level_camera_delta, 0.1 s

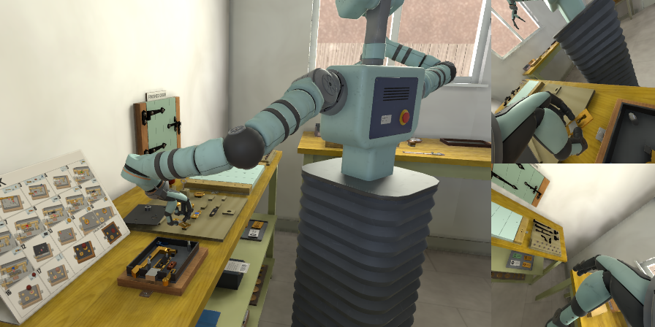R 496 63 1626, 0 100 0, -60 0 80, 81, tips 13 -10 103, 18 89 104, 3 90 105. L -171 421 876, 9 99 -6, -63 1 -77, 8, tips 15 -24 91, 15 -52 92, 6 -37 55. Base. Camera 478, 1 27 96, 100 -2 0

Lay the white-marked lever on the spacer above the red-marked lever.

L497501470499533500492t500498499i500504498m500500501 B500500500
